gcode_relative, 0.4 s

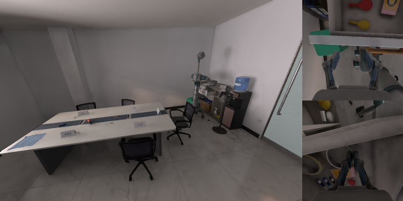R 390 -18 30, -1 1 -100, -96 26 1, 6. L 277 222 117, 24 -1 -97, -7 -100 0, 73. Base. Camera -1889 -2509 1026, 19 91 -36, 97 -22 -6

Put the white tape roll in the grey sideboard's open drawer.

T1 G91 G1 X-0.6 Y0.2 Z-4.9 A0.0 B0.0 C0.0 S0.4
